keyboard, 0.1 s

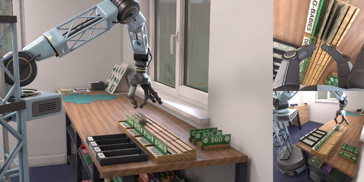R 11 386 1999, -7 100 -3, 84 7 53, 13, tips 0 -19 176, 30 125 157, 0 17 178, -30 125 157. Base. Camera 539, 0 15 99, 100 0 0

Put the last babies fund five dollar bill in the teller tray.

> d7 f6 w18 e4 j1 x1
